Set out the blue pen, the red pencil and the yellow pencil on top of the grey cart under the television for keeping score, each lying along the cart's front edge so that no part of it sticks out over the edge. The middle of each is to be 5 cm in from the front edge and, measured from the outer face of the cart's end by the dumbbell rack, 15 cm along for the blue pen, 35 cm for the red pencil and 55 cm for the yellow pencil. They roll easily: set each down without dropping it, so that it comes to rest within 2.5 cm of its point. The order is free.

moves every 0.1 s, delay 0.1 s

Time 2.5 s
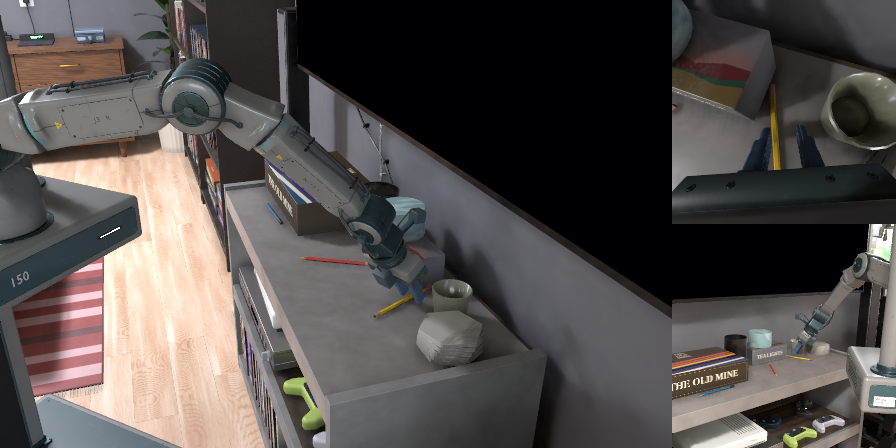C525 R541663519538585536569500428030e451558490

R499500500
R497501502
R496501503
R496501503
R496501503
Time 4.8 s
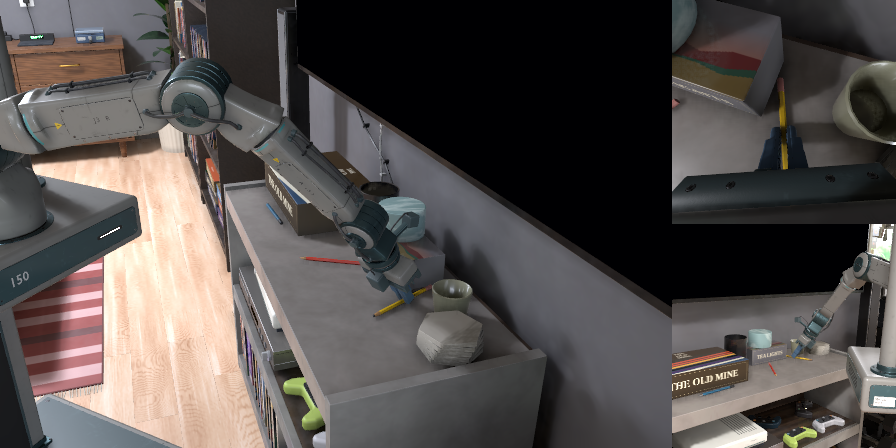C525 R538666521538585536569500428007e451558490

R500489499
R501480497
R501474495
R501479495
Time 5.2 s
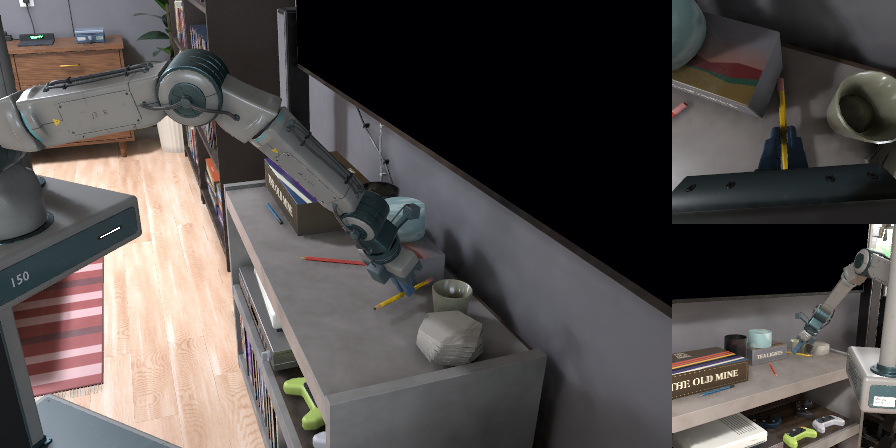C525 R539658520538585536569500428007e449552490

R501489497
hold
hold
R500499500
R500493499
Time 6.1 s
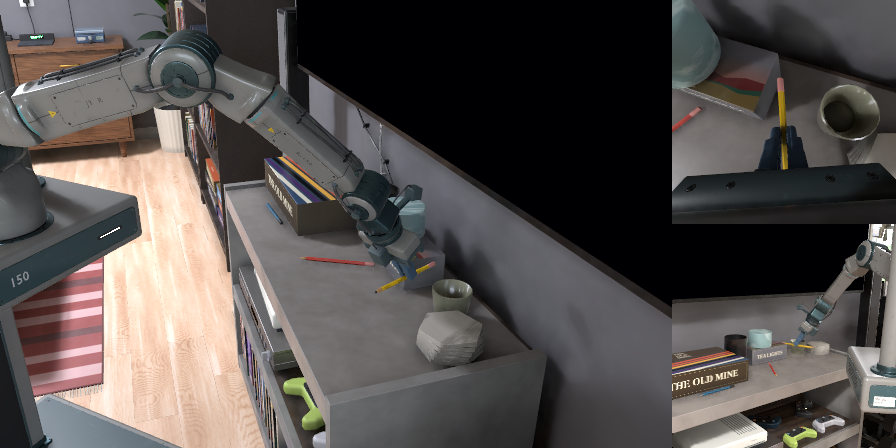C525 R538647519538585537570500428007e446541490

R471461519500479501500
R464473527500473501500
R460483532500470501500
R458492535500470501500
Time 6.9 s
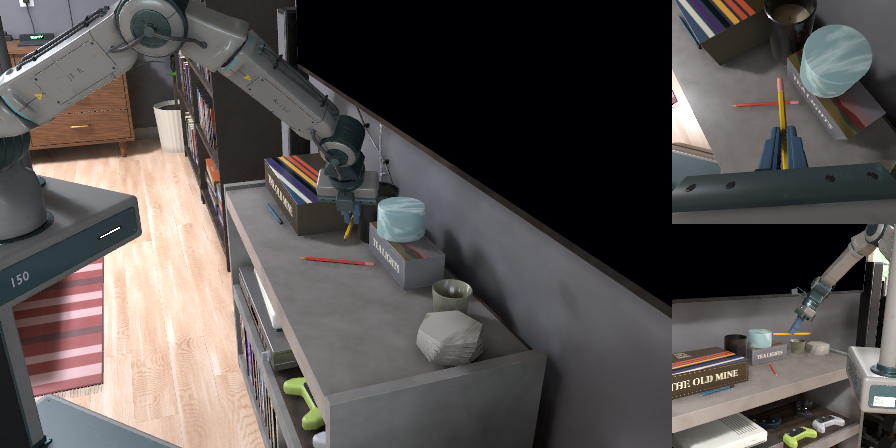C525 R506631543503585552600499494007e438527490

R454511540500477501500e502501510
R454516539500480501500
R455519540500484500500
R456525539500490500500
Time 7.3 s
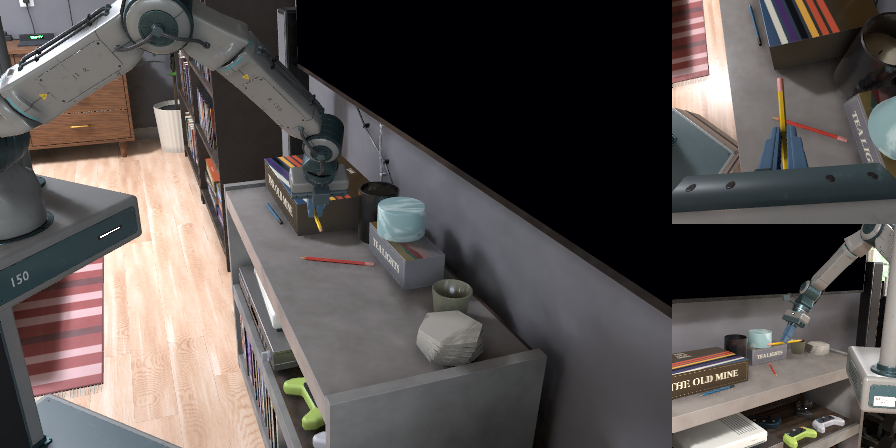C525 R486637559486585550596500527007e439528496

R459530535500495500500
R467537529
R476541521
R486538512
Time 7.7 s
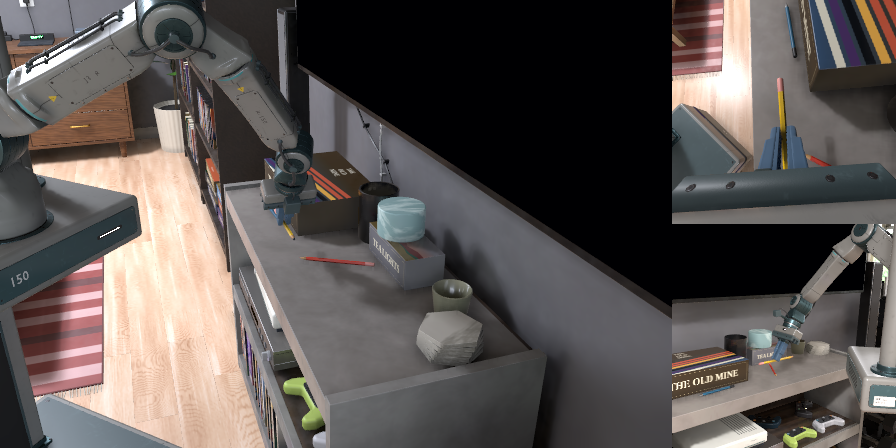C525 R470651573482585549594500533007e443535503

R494532505
R498522501
R500514500
R500509500
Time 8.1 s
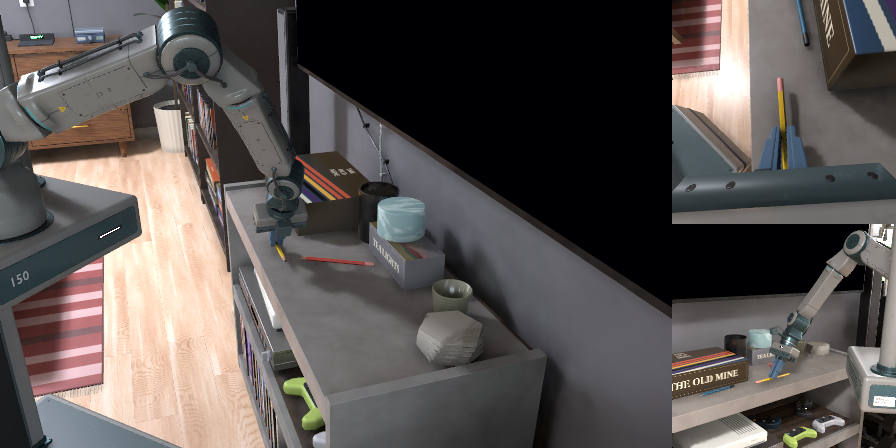C525 R467663575483585549594500533007e446542504

R500508500
R500505500
hold
hold
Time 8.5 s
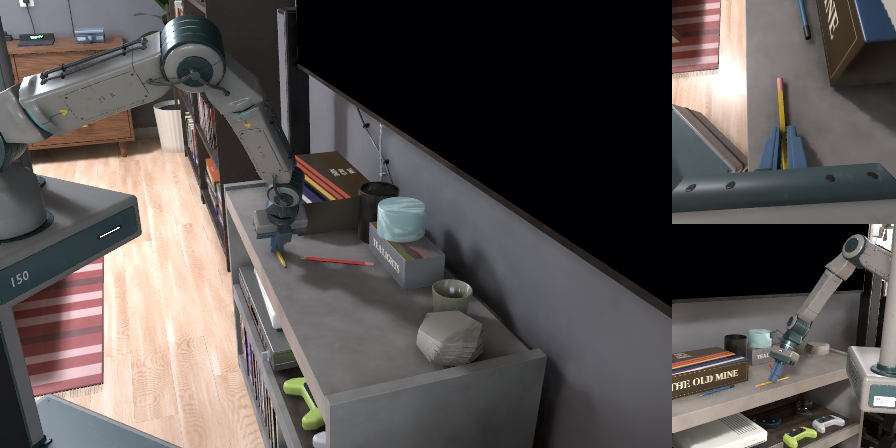C525 R467666575483585549594500533007e447544504

R500501500500500500515
R500500500
hold
hold
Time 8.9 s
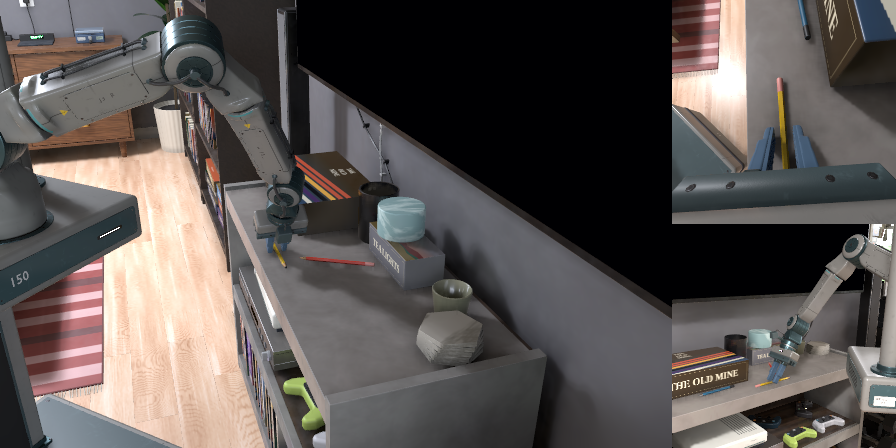C525 R467666575483585549594500533022e447544504

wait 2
R500493500
R500485502499501499500
R501473509496504497500
R501465518492509495500
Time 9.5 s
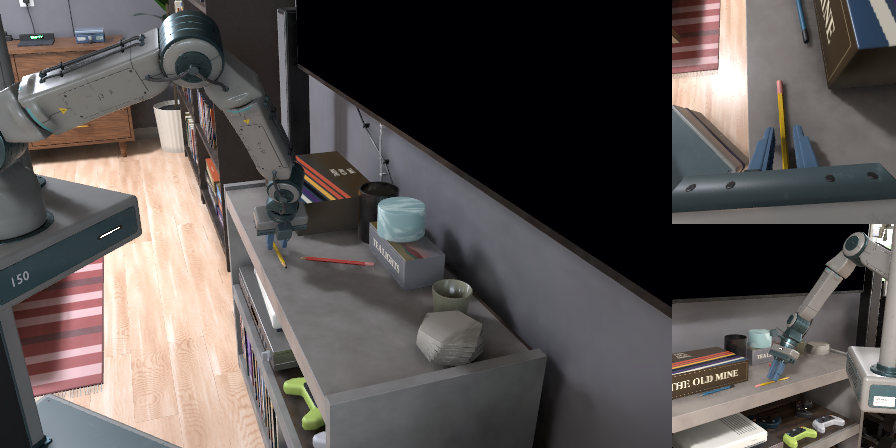C525 R467661576484586549595499532022e444538507

R503463528488514493500
R503467536484518492497e455460572
R504473541483519493500e450474578
R505478541483520493500e449488578
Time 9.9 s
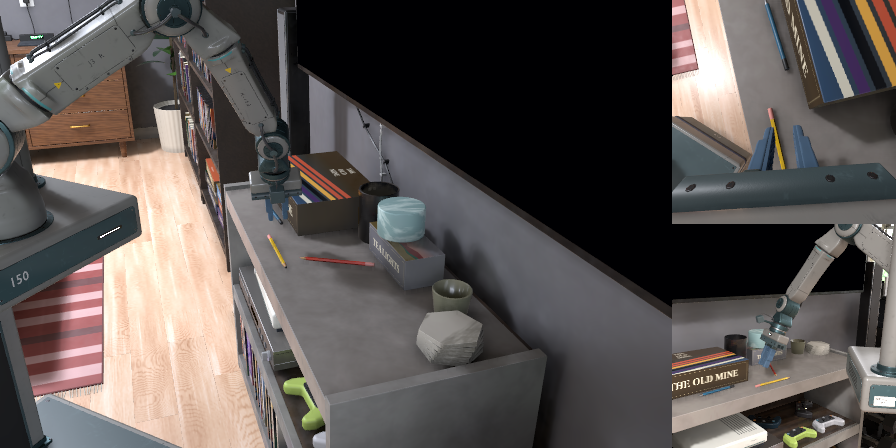C525 R468647589502594533599494511019e426521534

R505483541482520494500e451503575
R505487541482519495500
R504492538485517496500
R504496533489513497500
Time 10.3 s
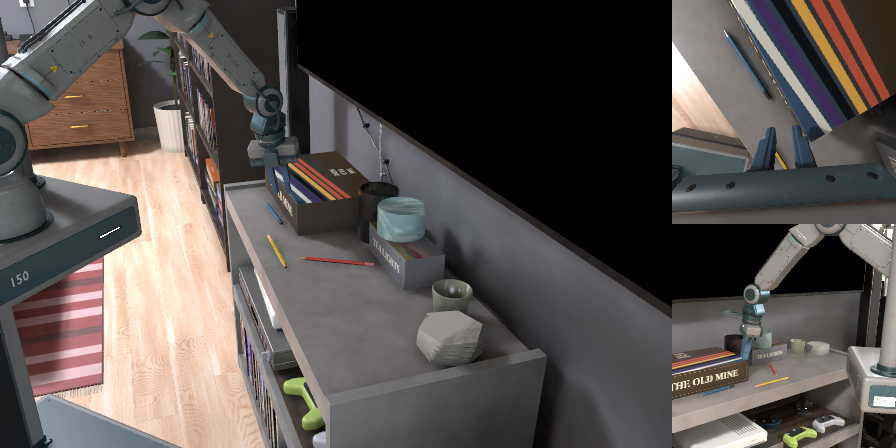C525 R470640606515599506598486486019e408527562

R503501523493508499500
R503505514
R502504506
R500502502
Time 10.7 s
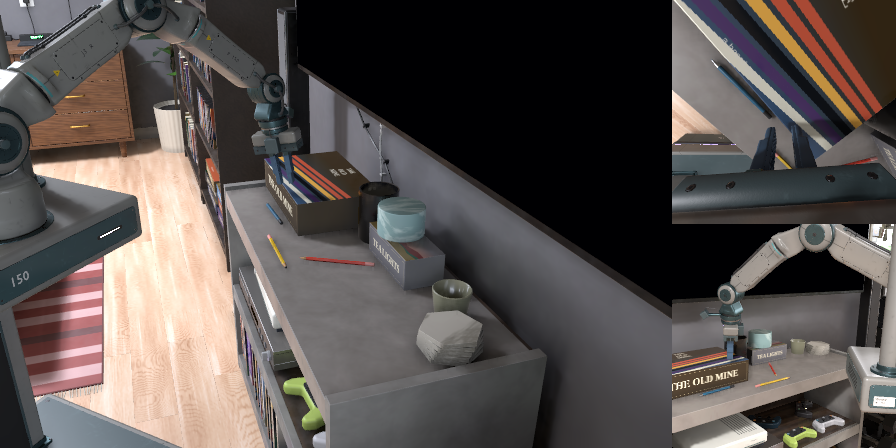C525 R471641615516599496596483477019e406534569

hold
R500500500499500500500
hold
hold
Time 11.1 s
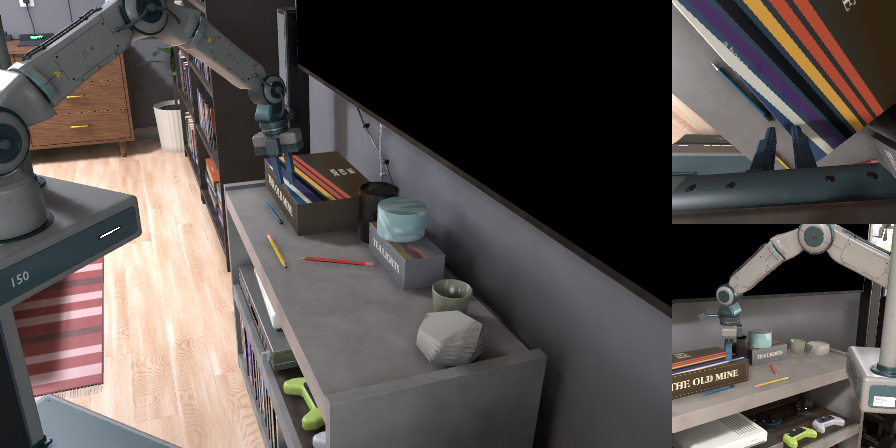C525 R471641615517599496596483478019e406535569

R499500499
R495500499501497499500
R490500500502494499500
R485501503504487500500
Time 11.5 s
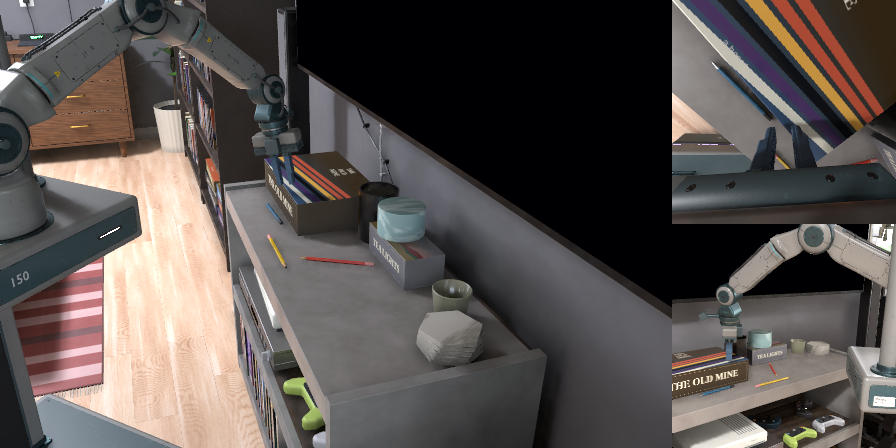C525 R469641615517598497596482480019e405533568

R481504507505479500500
R479508512507473500500
R478512517508471500500
R484518519508473501500
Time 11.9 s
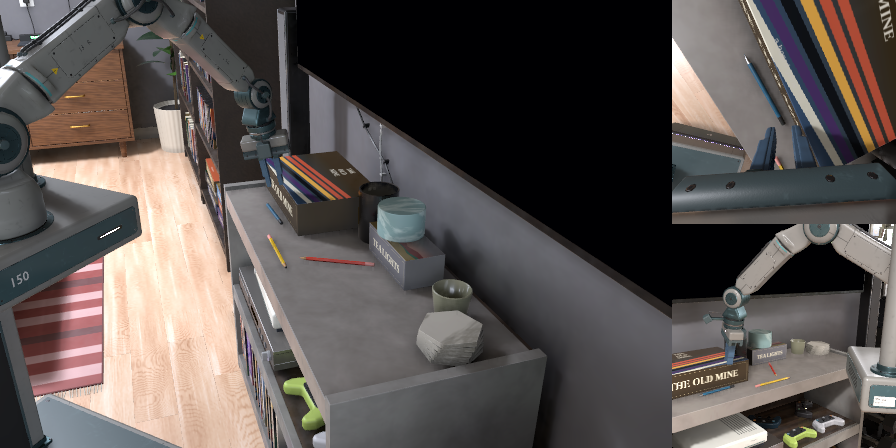C525 R461644619516598511598483511019e407528563

R489525520506477502500
R496528516504485502500
R501527512502494501500
R504519507
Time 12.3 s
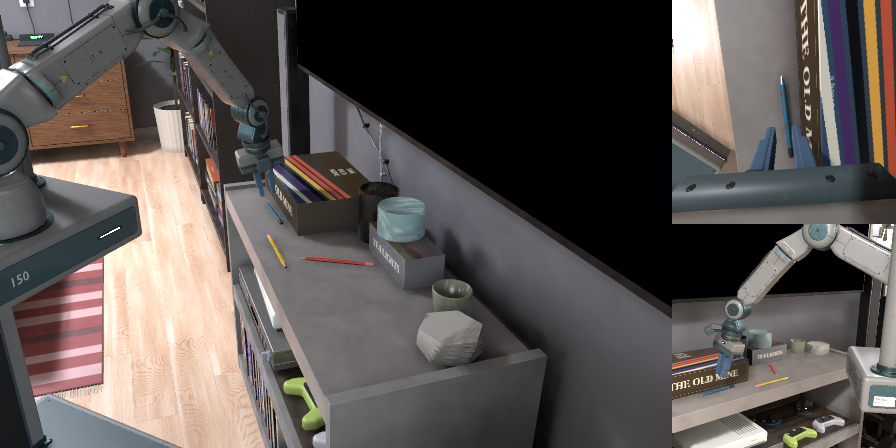C525 R457654626509597522591483537019e415537563

R503512504
R502505501
hold
hold
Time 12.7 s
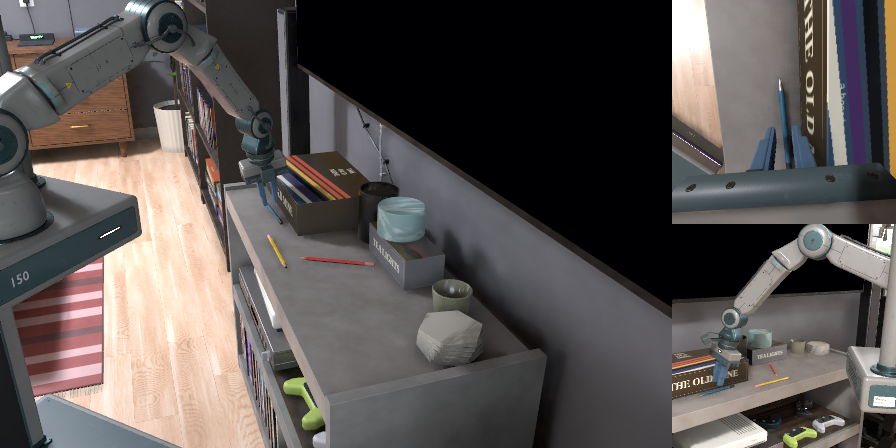C525 R458659628509597522591483537019e416540564

R500500500500499500500
hold
R500500500500500500500
hold
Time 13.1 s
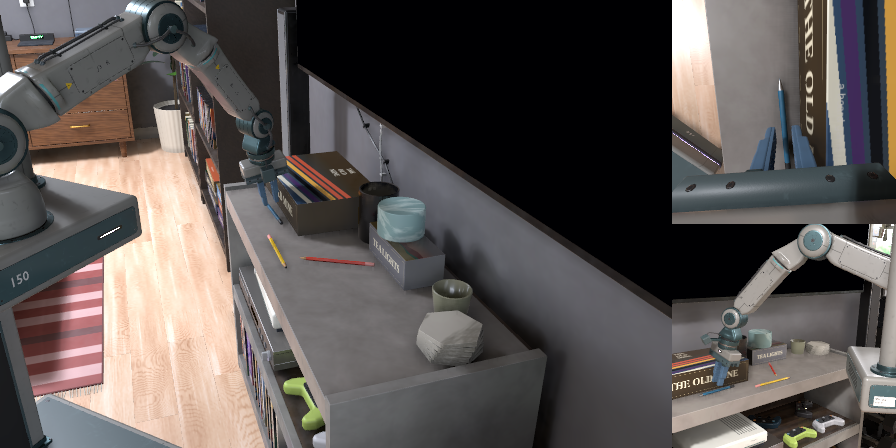C525 R458659628509597522591483537019e416540564

R501502500
R503506500500499500500
R503511500
R502514501
R501511501
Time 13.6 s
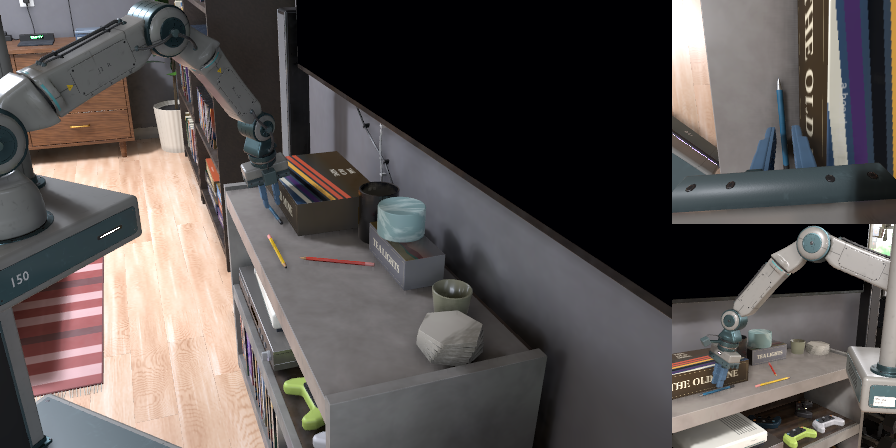C525 R459663628509597522591483538019e417544565

R500507500
R500505499
R500505499
R500503500
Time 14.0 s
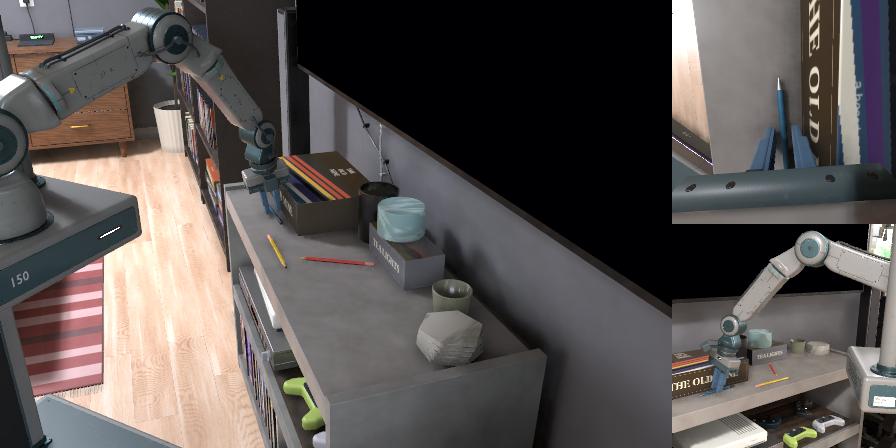C525 R459666628509597522591483538019e418546565

R500501500
hold
hold
R500501500500500500481
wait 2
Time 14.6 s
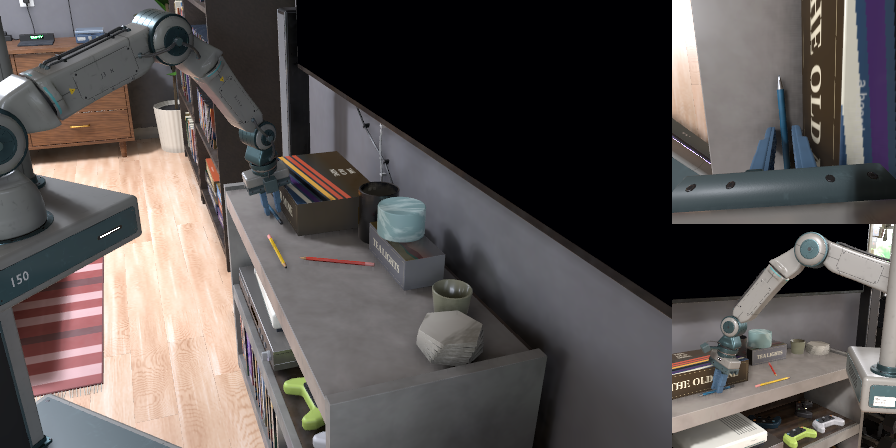C525 R460666628509597522591483538008e418546565

hold
R499496500
R499489500
R497481499
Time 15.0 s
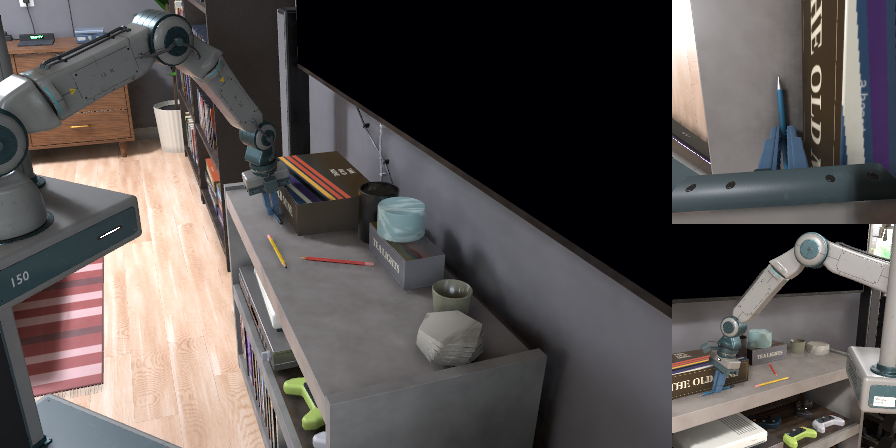C525 R459665628509597522591483538007e418545565

R495474498
R495477498
R497488499
hold
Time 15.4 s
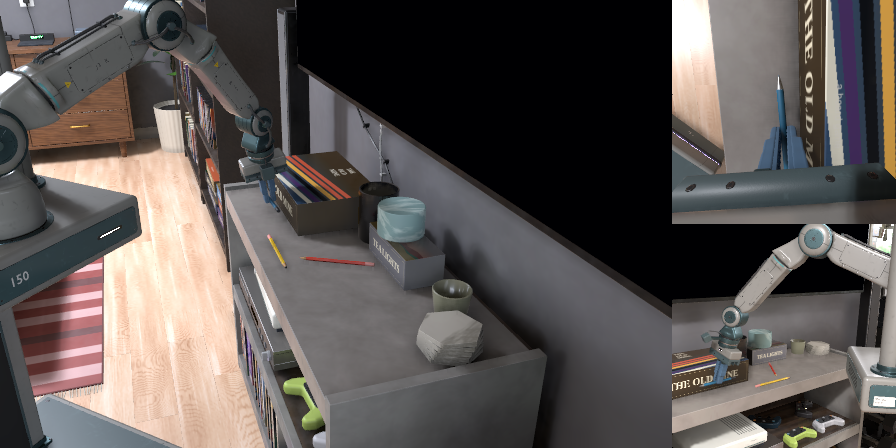C525 R458656628509597523591483538007e415538563

hold
hold
R499499494
R498500486500499500500
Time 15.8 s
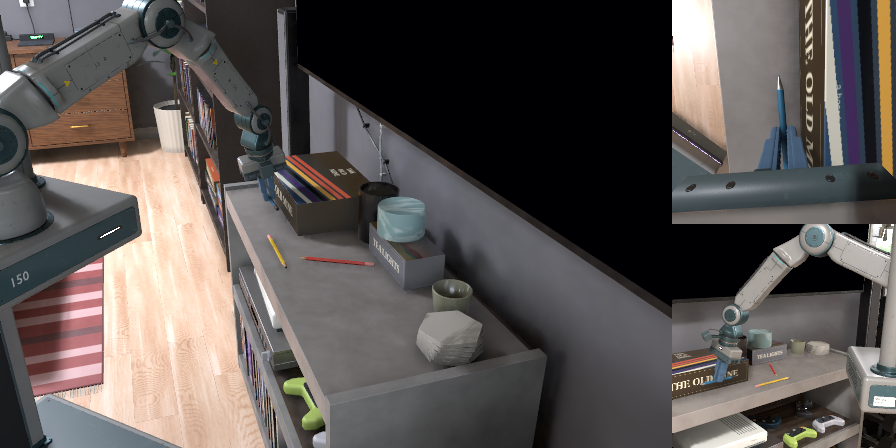C525 R458656627509597522591483538007e415537563

R501499474500493500500
R506499464500485501500
R510500455499477502500e533493455
R512500452499472502500
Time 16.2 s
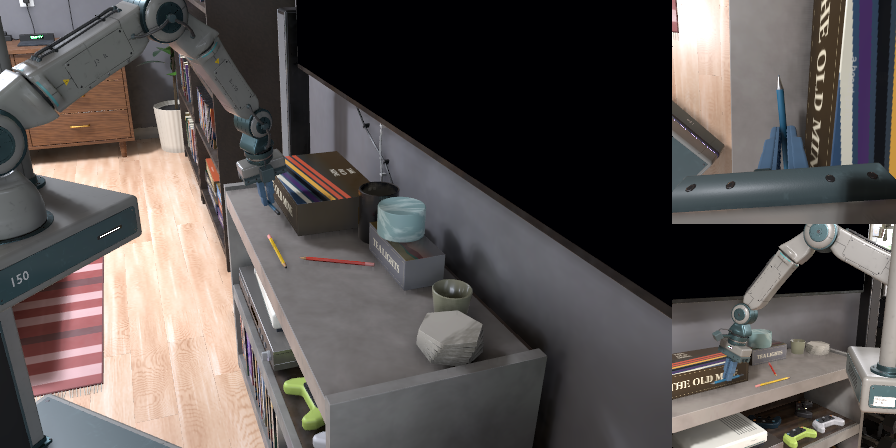C525 R460656613504597523581484556007e424533551

R513500451499470502500
R513500452499470502500
R513500452498470502500
R513500452498470501500
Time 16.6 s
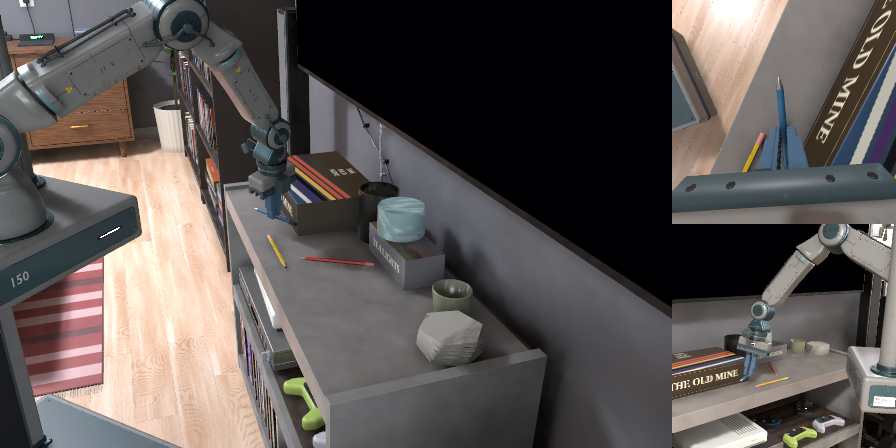C525 R466656592492598520549486586007e436534531

R513500452498470501500
R513501451498470501500
R514501451498470501500
R514501452498469500500
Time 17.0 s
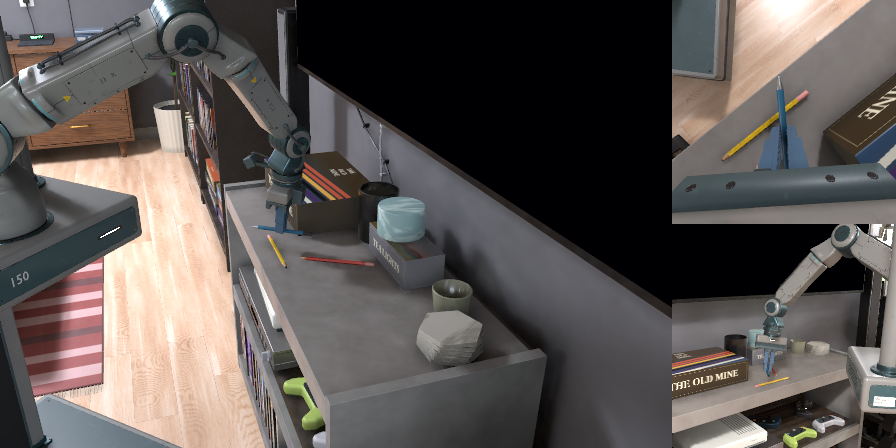C525 R471656574484598513513489599007e442536516

R514500453498469500500e507507469
R514500452498470500500
R514501451498470500500
R514501452498470499500
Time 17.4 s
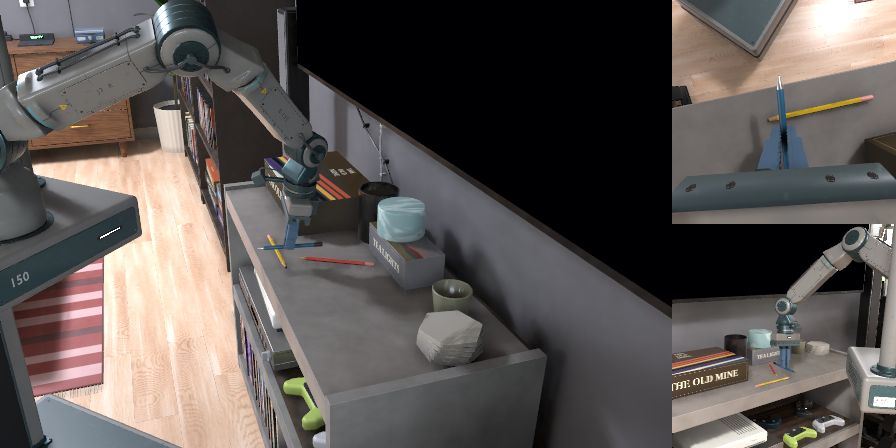C525 R478656553481598503468491594007e445539503

R514501453498470499500
R514501452498470499500
R514501452498470499500
R514501452499470499500
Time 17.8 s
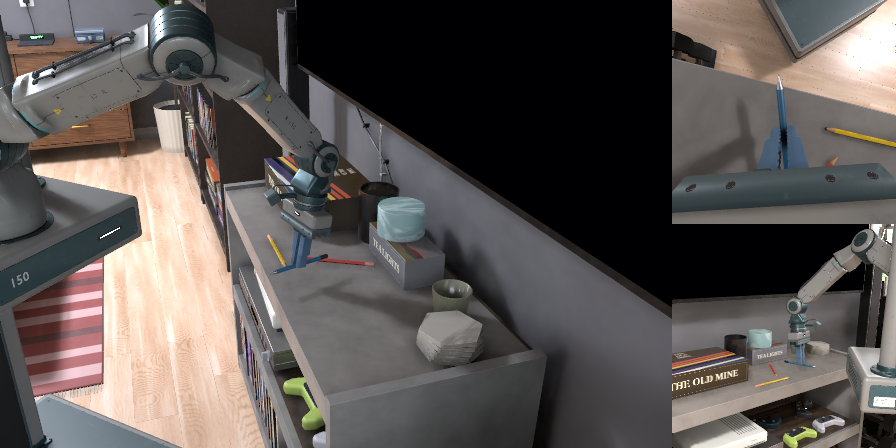C525 R485657533483598492430494571007e445540493

R514502453499470499500
R514502453499470499500
R514502453499469498500
R514502453499469498500
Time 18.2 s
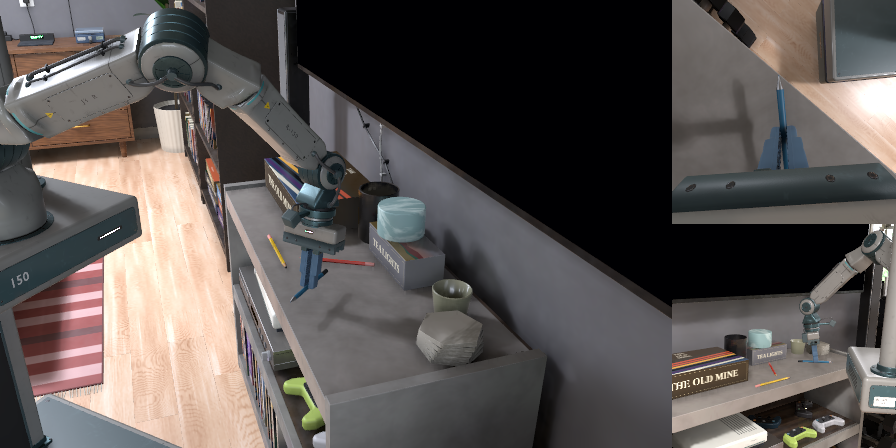C525 R491657513490598485406495533007e444540482

R515503453499470498500e493502469
R515504453500470498500
R514505455500472498500
R512505459500476498500
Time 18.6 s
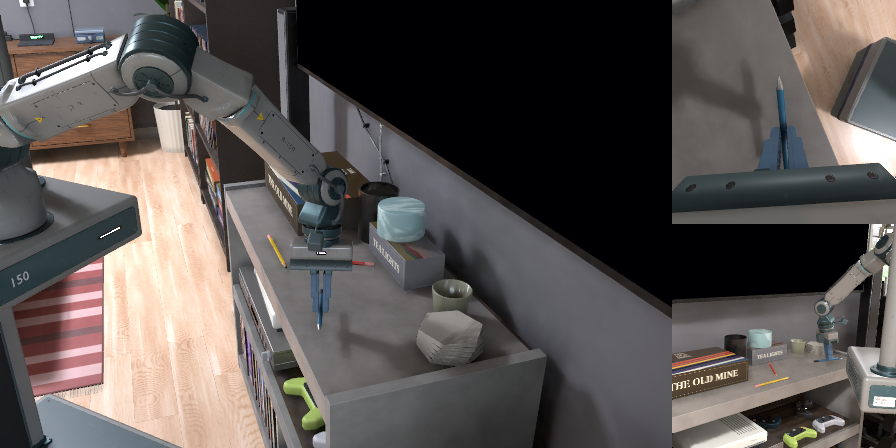C525 R498659492500599483401498488007e441542469

R510508466500483499500
R508510472500490499500
R505510483
R502509493500499500500
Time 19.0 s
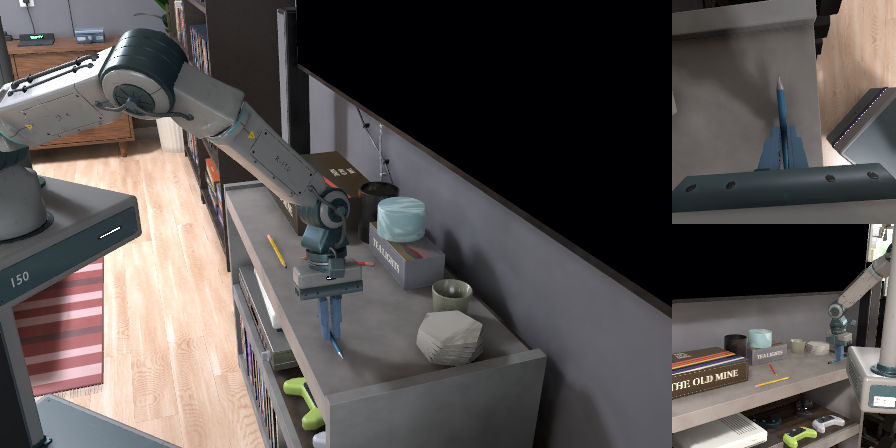C525 R503663479506598484406500467007e440545462

R501509499
R500508500
R500505500
hold
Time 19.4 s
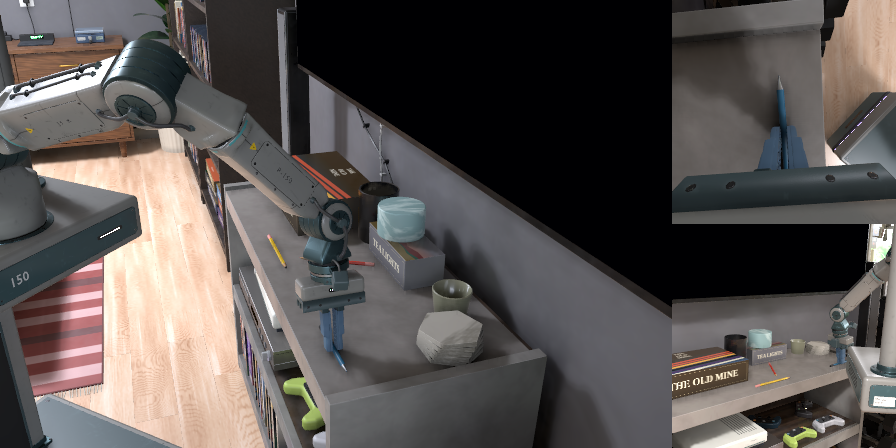C525 R503666478506599484406500466008e441548462

hold
R500501500500500500514
R500500500
hold
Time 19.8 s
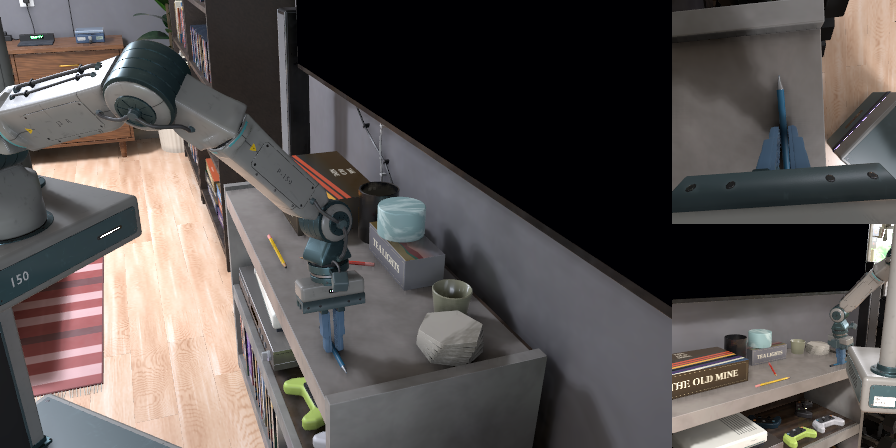C525 R503666478506599484406500466022e441548462

hold
hold
hold
R499494503499499500500
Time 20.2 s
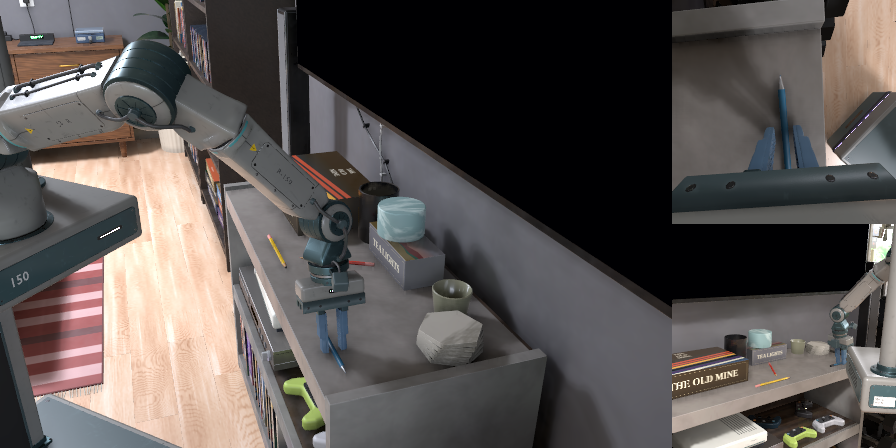C525 R503666478506599484406500466022e441548462

R498488509499497499500
R498482522497492499500
R499480535496486498500
R500483549494481497500e504483529
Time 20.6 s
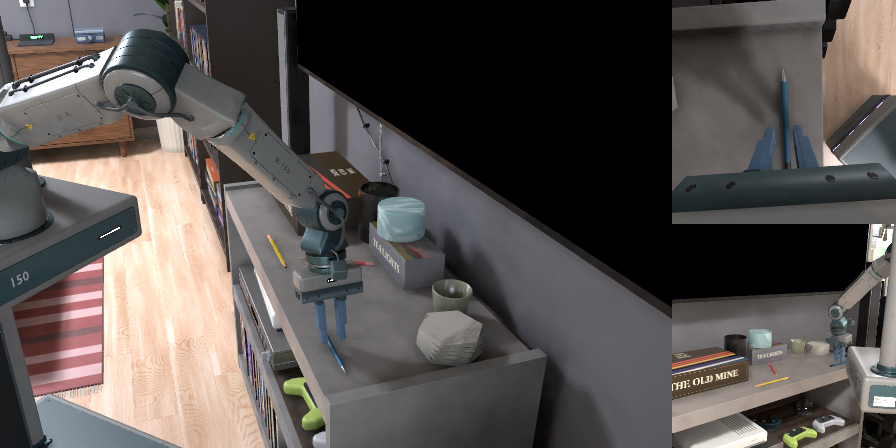C525 R502660484508598482409500458022e440541468

R501486556493477496503
R502490560493475495500
R502493561493475495503
R503496561494475494500
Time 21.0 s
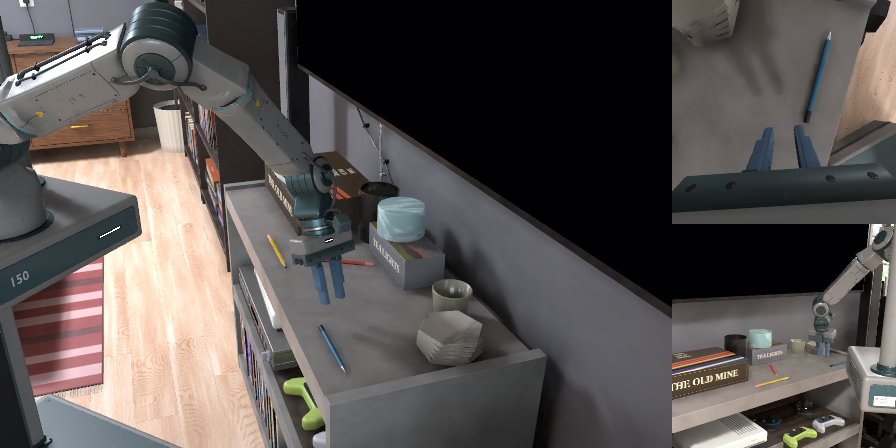C525 R502655509522595477429500430028e443536484

R504498560495475493500e504500537
R503500561496476493500e504503535
R503502561497477493500e504506535
R504503558497479493500e503508533
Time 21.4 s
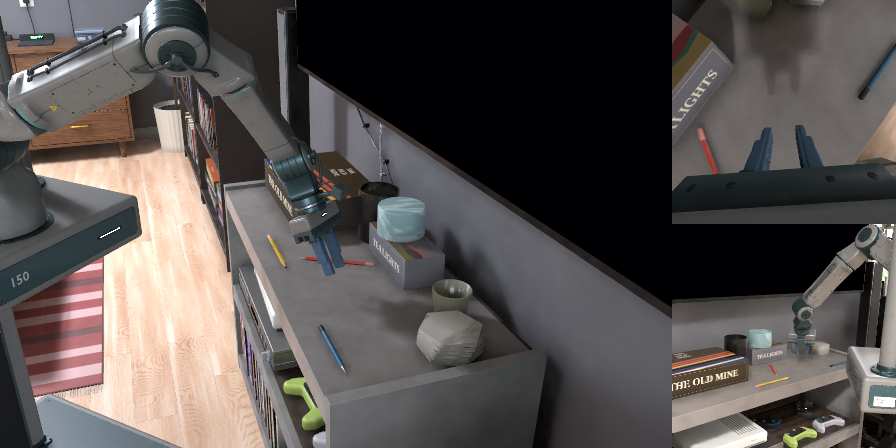C525 R503655535539590482458500409028e444537500

R503505553498482494503
R503505544499488496500
R502506534500493497500
R502506522
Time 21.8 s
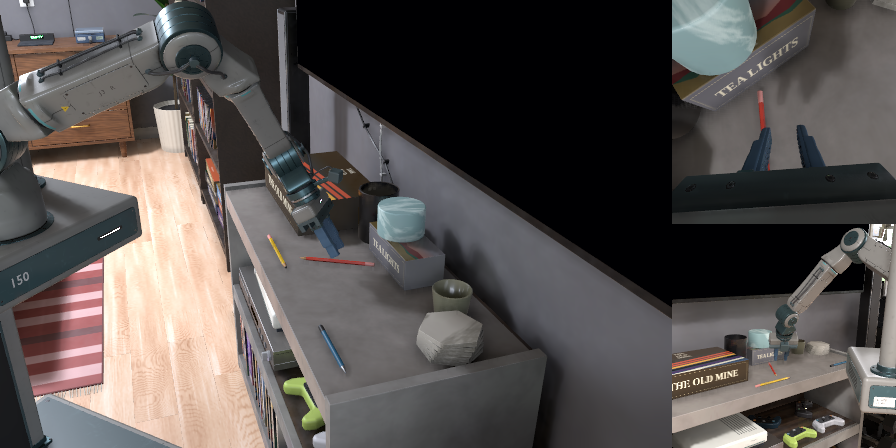C525 R504657556549586489480499402031e445541512

R501506513500499500500
hold
hold
hold
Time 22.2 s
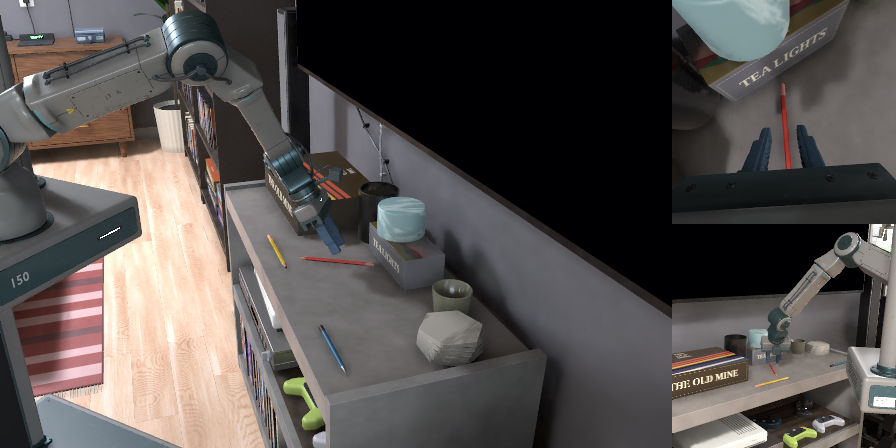C525 R504659561550586490482499402031e445543514

hold
R500507500
R500514499
R500515499
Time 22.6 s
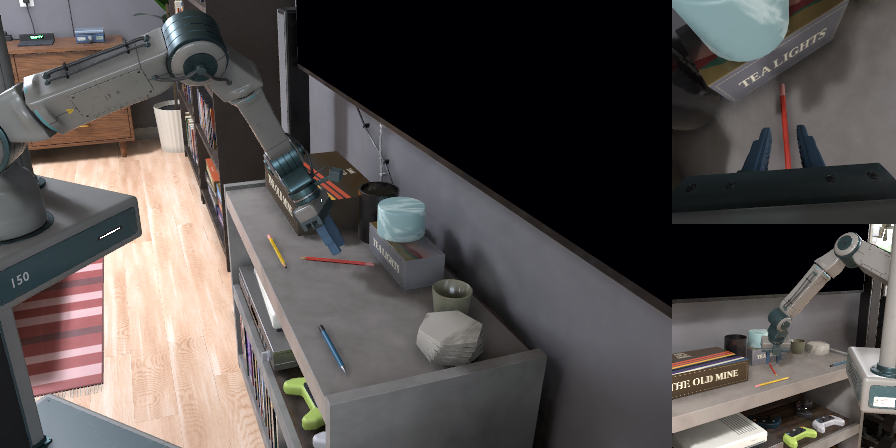C525 R504662561550586490482500402031e446545515

R500512499
R500509500
R500507500
hold
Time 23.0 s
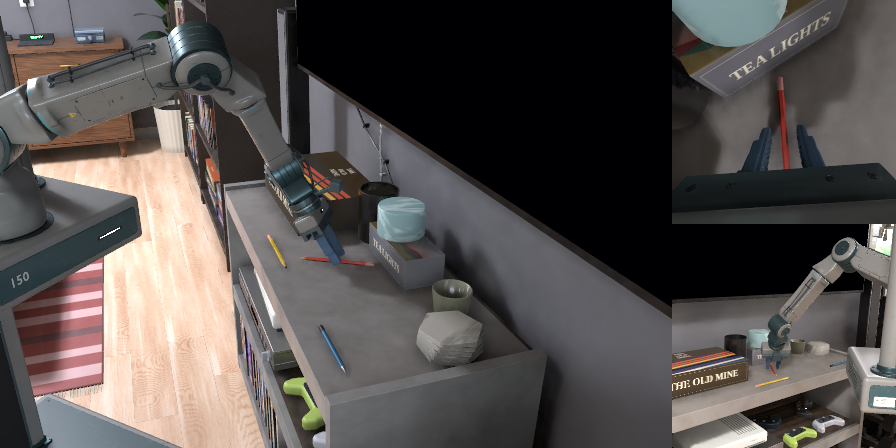C525 R504666561550586490481500402031e447548516

hold
hold
R500501500500500500469
hold
hold
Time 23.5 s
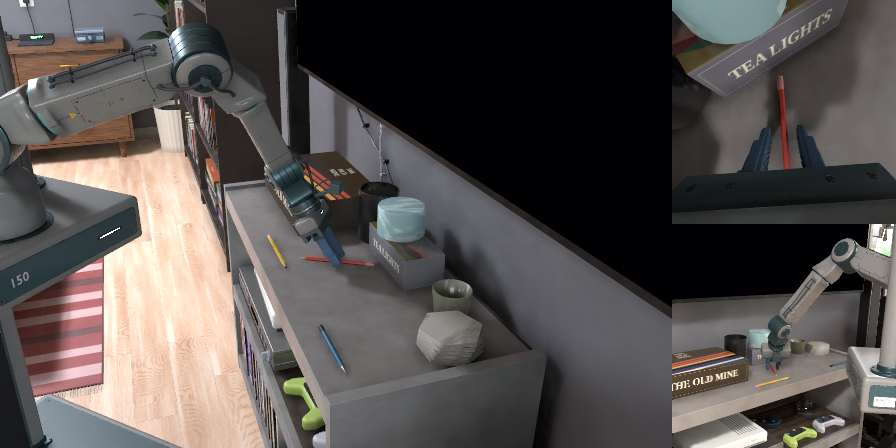C525 R504666561550586491482500402007e447549516

hold
R499497499
R498490499
R497481499e497486493
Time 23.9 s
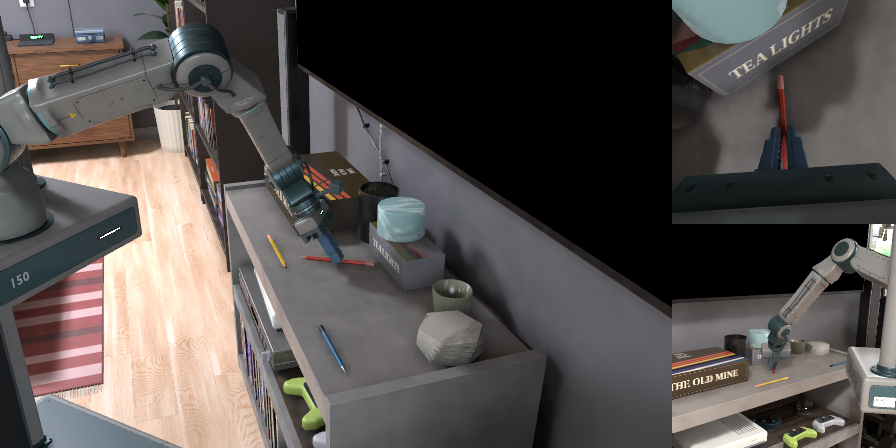C525 R504664561550586490481500402007e446547515

R495474498
R496477498
R497488499
hold
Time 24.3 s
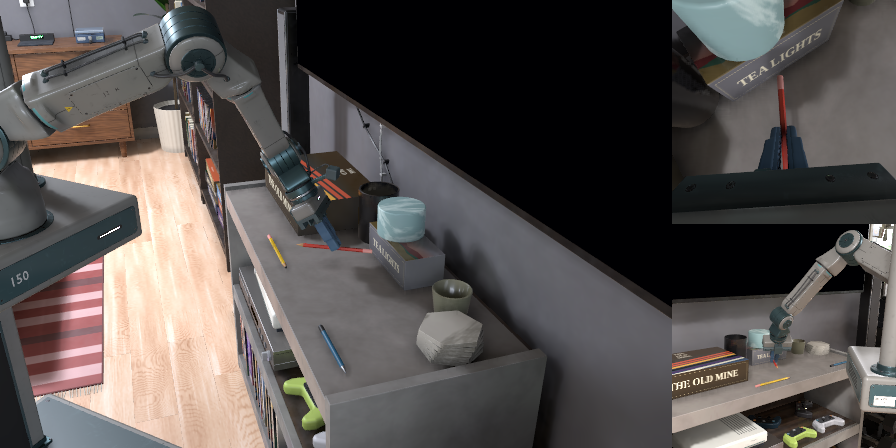C525 R502656560550586491482500402007e444540513

hold
hold
R498500497500503500500
R496500492500508500500
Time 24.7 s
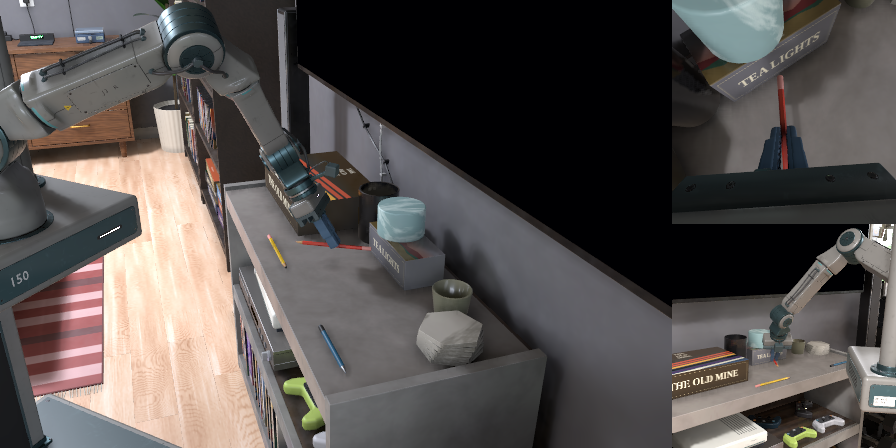C525 R502656559550586490480500402007e444540513

R492500485500516500500
R488500478500523500500
R485500471500529500500
R483501466500533500500e501501496
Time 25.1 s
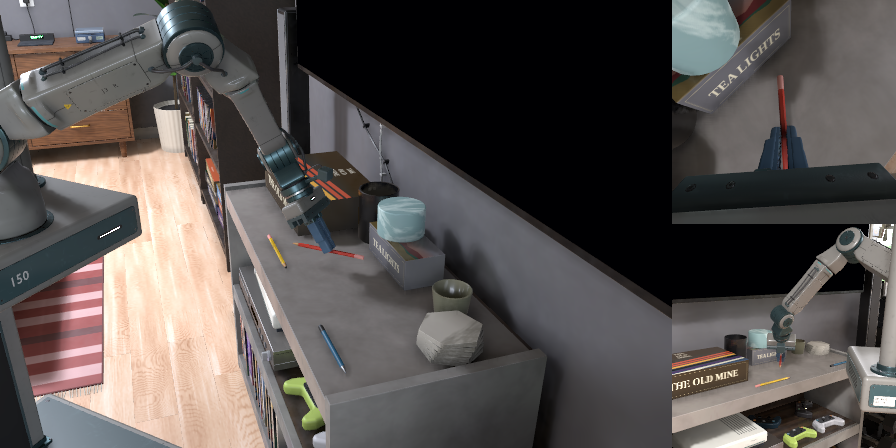C525 R498656550544586475450500413007e444539513

R482503464500534500500e502503493
R481505464500533500500e502504492
R482506464499531500500
R483508466499528501500
